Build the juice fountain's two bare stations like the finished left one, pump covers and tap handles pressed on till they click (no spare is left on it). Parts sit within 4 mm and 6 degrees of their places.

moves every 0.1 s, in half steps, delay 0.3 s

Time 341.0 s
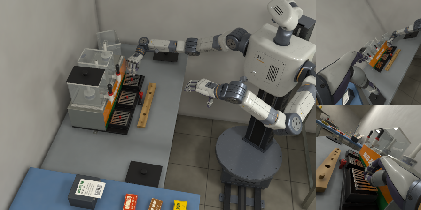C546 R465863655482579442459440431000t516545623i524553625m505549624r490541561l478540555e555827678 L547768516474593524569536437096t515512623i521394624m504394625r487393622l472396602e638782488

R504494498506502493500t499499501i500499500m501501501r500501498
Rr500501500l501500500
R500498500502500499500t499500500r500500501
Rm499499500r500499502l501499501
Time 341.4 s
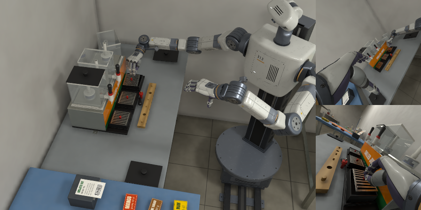C546 R466862655486584448454448428000t516545623i523554625m506550624r490542558l478541553e558826681 L547768516474593524569536437096t515512623i521394624m504394625r487393622l472396602e638782488

Ri500498499l500500501
Rl500500501
hold
Rt499501500
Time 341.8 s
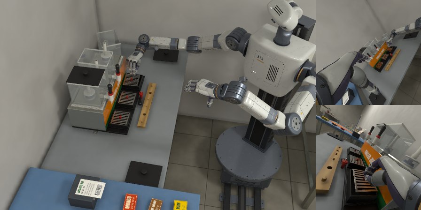C546 R466861655487585449453449428000t516544623i524554625m506550625r490541560l479540554e558826682 L547768516474593524569536437096t515512623i521394624m504394625r487393622l472396602e638782488

R499502498501500502500
R500506496503502505500i499498500
R502512495504502505500
R501518497m501499499
R501518497501500502500
R501512497
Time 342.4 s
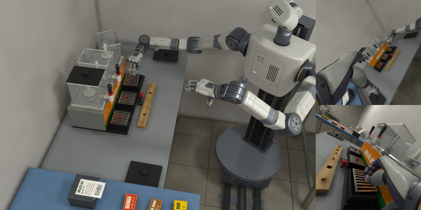C546 R466862655485585450454449427000t516544623i524554625m505550625r490541560l478540555e559826682 L547768516474593524569536437096t515512623i521394624m504394625r487393622l472396602e638782488

R503506496
R505502496496500497500
R505504496493500494500
R500508500489500492500
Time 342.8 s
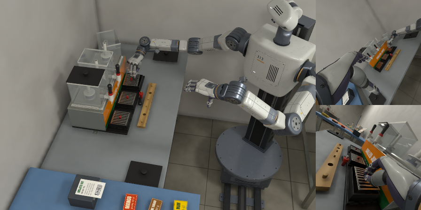C546 R466865654484585450455449427000t516544623i524554626m506550625r490541560l478540555e560828681 L547768516474593524569536437096t515512623i521394624m504394625r487393622l472396602e638782488

R495512504489500490500m499499500
R494514507486500489500
R495510504489500490500
R497508504
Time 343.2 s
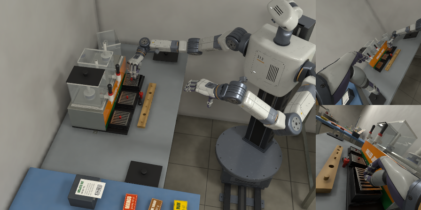C546 R467866654487583446452447430000t516544623i524554626m506550625r490541560l478540555e559828681 L547768516474593524569536437096t515512623i521394624m504394625r487393622l472396602e638782488

R497508504t500504498i499496498m500498499r500500501
R499510503l501499501
R498510501
Rt500505499m500497499
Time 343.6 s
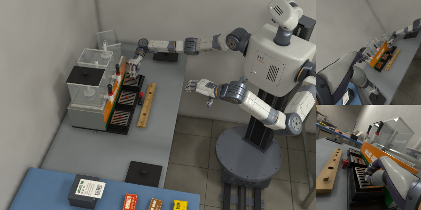C546 R466867654491580441450445433000t516544623i524554626m506550625r490541560l478540555e554825678 L547768516473593524569536437096t515512623i521394624m504394625r487393622l472396602e638782488

Rt500506499i499496499
R500510500t500507498m500496499r500500499l500501499
Rt500508497i499495498m500496498
Rt500509496i499493497m500495497r500500498
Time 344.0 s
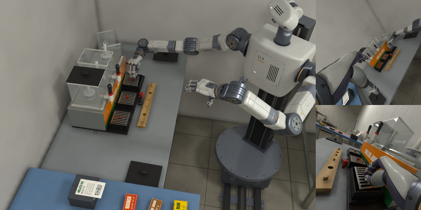C546 R466867655491580441450445433000t516544623i524553625m506549625r490541561l479540555e553825677 L547768516473593524569536437096t515512623i521394624m504394625r487393622l472396602e638782488

Rt499501499i499497499m500499499r500501497l500501498
R500506500t499500500m500499500r500501498
R500496500i499498500r499500500l500500499
R502486499500500500500m499499500r500500501l501499501
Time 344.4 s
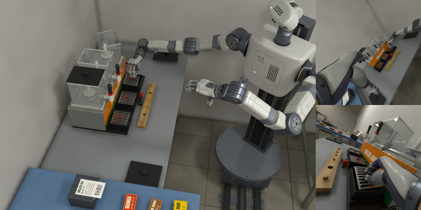C546 R466867655491580441450445433000t517545623i524553625m506549624r490541560l479540554e553825677 L547768516473593524569536437096t515512623i521394624m504394625r487393622l472396602e638782488

R504480498498500501500i500498499r500499502
R506482499494502501500
R509486500491504500500l500500501
R509492500491504500500
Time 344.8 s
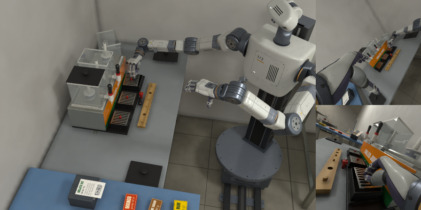C546 R466866655491580441450445433000t516544624i524553626m506549625r490542559l479540554e554825678 L547768516474593524569536437096t515512623i521394624m504394625r487393622l472396602e638782488

R506496499
R504498498496500500500
R502498499498500501500i499497499
hold
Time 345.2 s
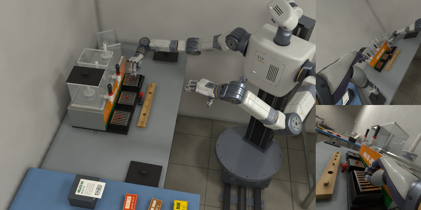C546 R467863655490577437448442437000t516544624i524553625m505549625r490541560l479540555e557827680 L547768516474593524569536437096t515512623i521394624m504394625r487393622l472396602e638782488

hold
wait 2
R500490500t499500500i500499500m500501500r500500501
R499478498502502499500t499494500i500503500m500507500r500500502l500500502
R498478496509506500500t499488501i501508500m501512501
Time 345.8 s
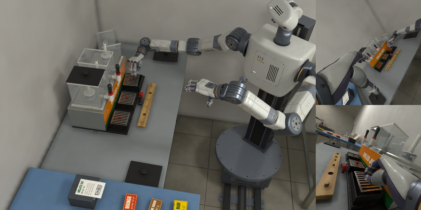C546 R468863654490576436449441438000t516544624i524553625m505549625r490541560l478540555e558828680 L547768516474593524569536437096t515512623i521394624m504394625r487393622l472396602e638782488

R497486495518508500500t499487501i500510500m501513501r500500502
R494492492527512501500r500500502l500500502
R489490490533514500500m500504500e527496525
R490488487536516501500r500500502
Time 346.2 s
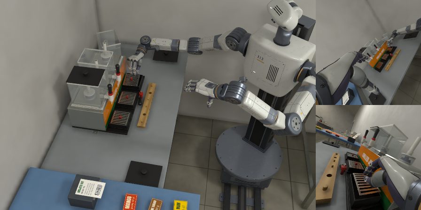C546 R467860654488579440447444437006t515536624i524557625m506558625r490541562l478540556e560828682 L547768516474593524569536437096t515512623i521394624m504394625r487393622l472396602e638782488

R490488487536516501500r500500502l500500501
R490490487538516502500
R488490488538518502500r500499501
R488492488536518501500l501499501
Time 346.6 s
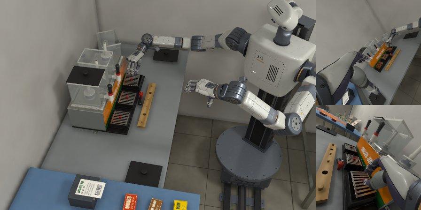C546 R465858653483590460440459431018t515530625i524564626m506564626r490541564l478540558e565827687 L547768516474593524569536437096t515512623i521394624m504394625r487393622l472396602e638782488

R489492485536516501500
R490492489531514501500
R491494491525510501500
R496498495513506500500
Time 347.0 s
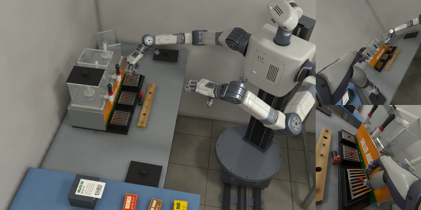C546 R463857652480597487432477430019t515530625i524564626m506564626r490540566l478539559e566820693 L547768516474593524569536437096t515512623i521394624m504394625r487393622l472396602e638782488

R497500499506504499500
R500500500
hold
hold
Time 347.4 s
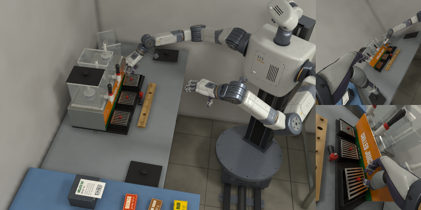C546 R461856651479598502428487432019t515530625i524564626m506564626r490540566l479539559e564813695 L547768516474593524569536437096t515512623i521394624m504394625r487393622l472396602e638782488

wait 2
R504518503500498500500
R506538504
R505552502
R503550501
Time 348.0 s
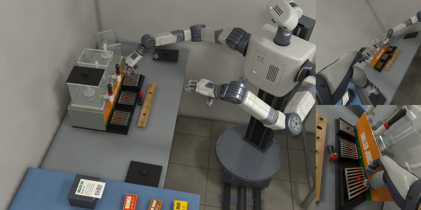C546 R461856651480598503428487432019t515530625i524564626m506564626r490540566l479539559e564813695 L547768516474593524569536437096t515512623i521394624m504394625r487393622l472396602e638782488

R500534500
R500518500
hold
hold
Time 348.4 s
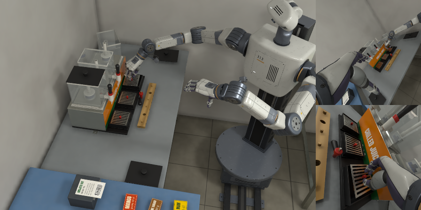C546 R462865651480598503428487432019t515530625i524564626m506564626r490540566l479539559e565816694 L547768516474593524569536437096t515512623i521394624m504394625r487393622l472396602e638782488

hold
hold
hold
Rt500506500i500494500m500495500
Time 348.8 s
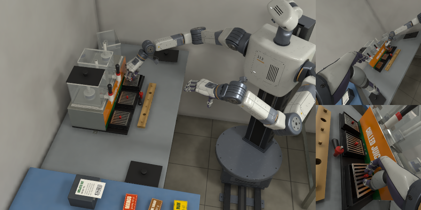C546 R462867651480598503428487432019t515530625i524564626m506564626r490540566l479539559e565817694 L547768516474593524569536437096t515512623i521394624m504394625r487393622l472396602e638782488

hold
Rt500501500i500494500m500494500
Ri500495500m500494500
Ri499499499m500494499
Rt501503499i499498499m500499499
Rt501509498i499497499m500500499
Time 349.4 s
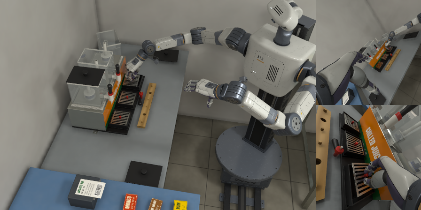C546 R462866651480598503428487432011t515533625i524559626m506559626r490540566l479539559e565817694 L547768516474593524569536437096t515512623i521394624m504394625r487393622l472396602e638782488

Rt501512497i499495499m500499499r500500497l500500497
Rm500497498l501500497
Rr500500497
Ri499495498m500497499r500500497l501501498
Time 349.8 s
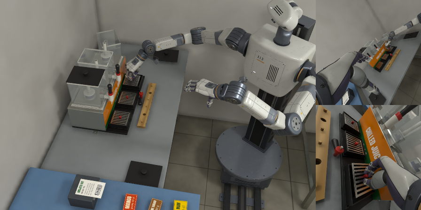C546 R462867651480598503428487432010t514532625i524557625m506556625r490540566l479539559e565817694 L547768516474593524569536437096t515512623i521394624m504394625r487393622l472396602e638782488

Rt502506498r500500497l500500498
Rl500500498
Rr500500497l500500498
R500492500501500502500
R501484502499500503500l500501498
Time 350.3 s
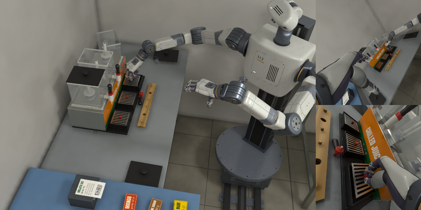C546 R462866651480598503428487432004t514536624i524556625m506554624r491540561l479540555e565817694 L547768516474593524569536437096t515512623i521394624m504394625r487393622l472396602e638782488

R504482503498500505500t501507498r499501498
R506488504496500506500
R507492506494500507500
R507492506494502507500t501508498r500501499l500501499
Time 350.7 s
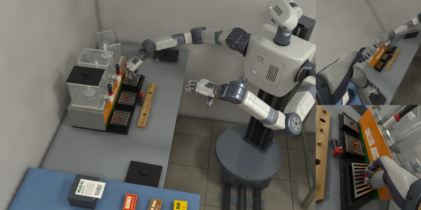C546 R462865651478598503428486432004t514536624i524556625m506554624r491540559l479540553e565817694 L547768516474593524569536437096t515512623i521394624m504394625r487393622l472396602e638782488

R506492504495502509500t501510497i499494498
R506492504495502509500m500497498r500501499l500501499
R506494504496500506500r500502499
R504498503497500504500i499493498
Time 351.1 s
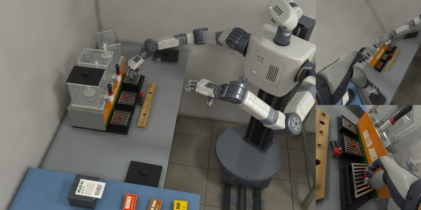C546 R463863652474596500429480433004t514536624i524556625m506554624r490541557l478541552e569819695 L547768516474593524569536437096t515512623i521394624m504394625r487393622l472396602e638782488

hold
R500500500
hold
hold
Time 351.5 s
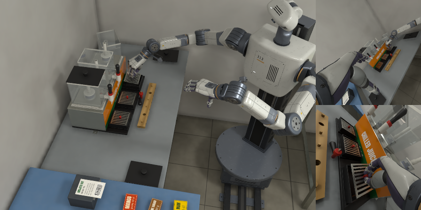C546 R464862653470595498429476433003t514537624i524555625m506554624r490543556l478542551e572821696 L547768516474593524569536437096t515512623i521394624m504394625r487393622l472396602e638782488

hold
R500500500495504498500
R501502502492506497500
R501504502489508496500
R501506502491508495500
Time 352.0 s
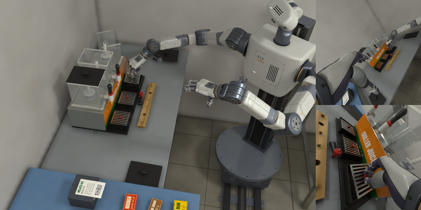C546 R464862653470595498429476434003t513537624i525555626m506554624r490543556l478542551e572821696 L547768516474593524569536437096t515512623i521394624m504394625r487393622l472396602e638782488

R500512500494506496500
R500516500
R503512501
R504506503
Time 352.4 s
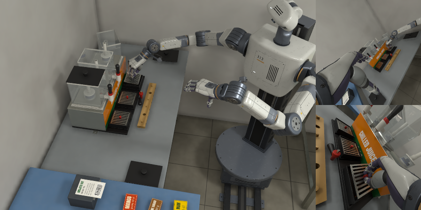C546 R464864653472596493425474439003t513537624i525555626m506554624r490543556l478542551e573822695 L547768516474593524569536437096t515512623i521394624m504394625r487393622l472396602e638782488

R506502504
R506502504503500496500
R503504501505500491500
R497506499507500486500t503509497i498493497m500498500
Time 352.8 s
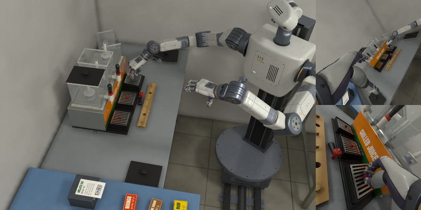C546 R465866653473596493425474440003t513537624i525555626m506554624r490543556l478542551e573823694 L547768516474593524569536437096t515512623i521394624m504394625r487393622l472396602e638782488

R494508496510500484500
R494508496511500486500
R496506497506500490500
R497504499
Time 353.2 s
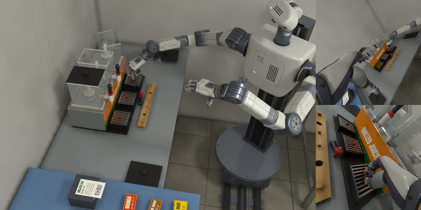C546 R465867654479598496423481439002t513537623i525555625m506554624r490543556l478542551e571822695 L547768516474593524569536437096t515512623i521394624m504394625r487393622l472396602e638782488

R497502499
R497502499
R499502498
hold
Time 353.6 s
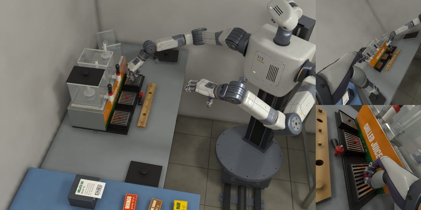C546 R464869653485599500422488438002t514537623i525555625m506554625r490543556l478542551e567819694 L547768516474593524569536437096t515512623i521394624m504394625r487393622l472396602e638782488

hold
Rt502507498i498495498
R500496500t501502500i499498500m500499500
R500476500t500499500i500501500m500501500
R500452500t500497500i500503500m500503500
R500432504499500503500t500495500i500505500m500506500
R503428512t501489500i500513500m500514500r500499502l501498502
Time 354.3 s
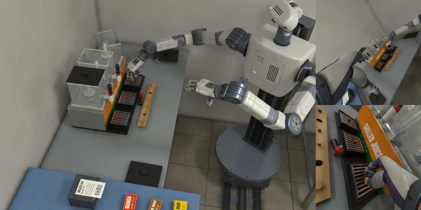C546 R464869653485599500422488438003t514537624i524555625m506554625r490543556l478542551e566819694 L547768516474593524569536437096t515512623i521394624m504394625r487393622l472396602e638782488

R503436525503502505500r500498506l501498503
R503448539502504508500r500499505l501498506
R505460557504506514500m500504501r500499503l500499505
R505464577504508518500i499501500r500500502
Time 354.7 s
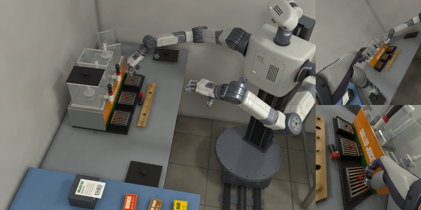C546 R464857654484599499422487438014t514531624i524561626m506560625r490543556l478541551e567816696 L547768516474593524569536437096t515512623i521394624m504394625r487393622l472396602e638782488

R504468593506510522500r500500502l500500502e548512517
R498468603505510524500r500500503l500500502
R488470605505510524500
R474470605504510522500r500500502
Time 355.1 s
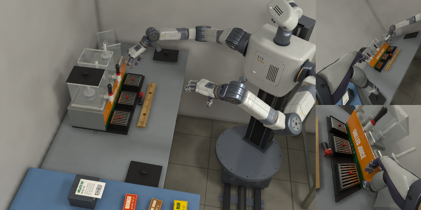C546 R465848665475597503421482441029t515525624i524569625m507569625r490541562l478539557e573817699 L547768516474593524569536437096t515512623i521394624m504394625r487393622l472396602e638782488

R461472600506508522500
R448474595506508522500r500499501
R440476593505508520500r500499501
R435478591504508518500
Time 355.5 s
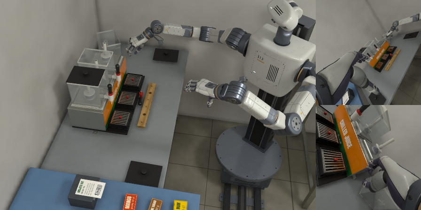C546 R462842685461592507421471446030t515524624i523569625m507570626r490541565l478539559e579819700 L547768516473593524569536437096t515512623i521394624m504394625r487393622l472396602e638782488

R435476586506508517500
R436478584506508517500
R446480572505506515500
R458486557503506512500
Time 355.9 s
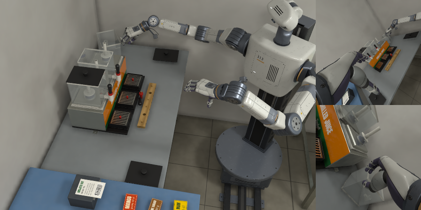C546 R451837704449585512423462448030t515524624i523569625m507570626r490540566l478539559e571817698 L547768516474593524569536437096t515512623i521394624m504394625r487393622l472396602e638782488

R474490534502504508500
R487496515
hold
R498500501
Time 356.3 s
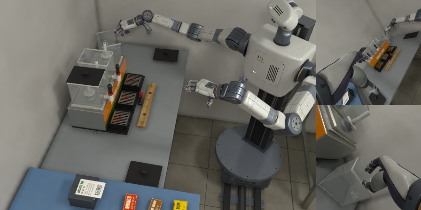C546 R440833719442580517425456451030t515524624i523569625m507570626r490540566l478539559e559810693 L547768516474593524569536437096t515512623i521394624m504394625r487393622l472396602e638782488

hold
hold
hold
R502514499
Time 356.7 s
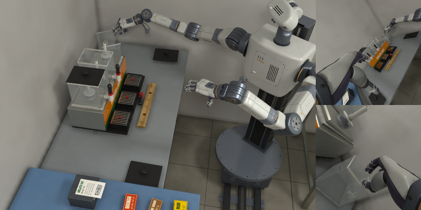C546 R438832721440578517426454451030t515524624i523569625m507570626r490540566l478539559e557809692 L547768516474593524569536437096t515512623i521394624m504394625r487393622l472396602e638782488

R501530497
R502544499
R500546500
R500546500
R500540500
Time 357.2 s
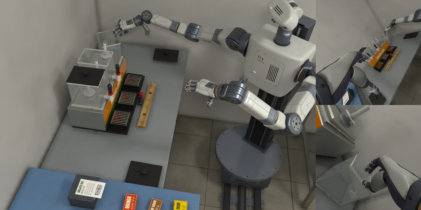C546 R438836721441578517426454451030t515524624i523569625m507570626r490540566l478539559e557810692 L547768516474593524569536437096t515512623i521394624m504394625r487393622l472396602e638782488

R500528500
R500514500
R500504500
R500502500
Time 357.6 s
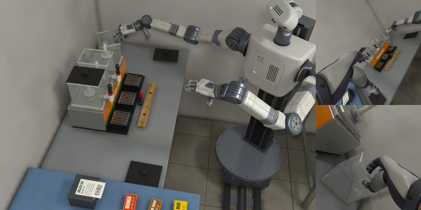C546 R438845721440578517426454451030t515524624i523569625m507570626r490540566l478539559e555812689 L547768516474593524569536437096t515512623i521394624m504394625r487393622l472396602e638782488

hold
hold
hold
Rt500503501i500495500m500494500
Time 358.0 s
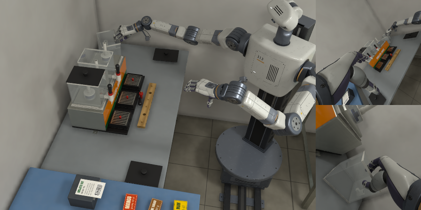C546 R438846721440578517426454451030t515524624i523569625m507570626r490540566l478539559e555813688 L547768516474593524569536437096t515512623i521394624m504394625r487393622l472396602e638782488

hold
Rt500504501i500495500m500494500
Rt500505500i500495500m500494500
Rt500506500i500495500m500494500
Rt500506500i500495500m500494500
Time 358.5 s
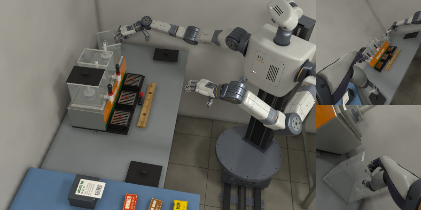C546 R438846721440578517426454451023t515527625i523565625m507565626r490540566l478539559e555813688 L547768516474593524569536437096t515512623i521394624m504394625r487393622l472396602e638782488

Rt500506500i500495500m500494500
Rt500506500i500495500m500494500
Rt500506500i500499500m500498500
Rt500506499m500500499
